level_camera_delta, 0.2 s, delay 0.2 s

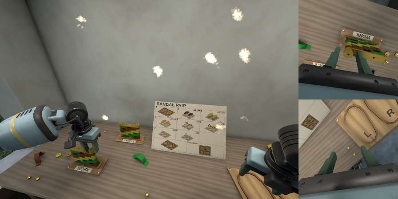R 348 370 177, 17 96 20, 76 1 -65, 66. L -277 418 328, 1 100 2, -99 1 16, 44. Base. Camera 550, 0 43 90, 100 0 0

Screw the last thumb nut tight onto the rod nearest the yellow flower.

L495456502500493500500 B500500500
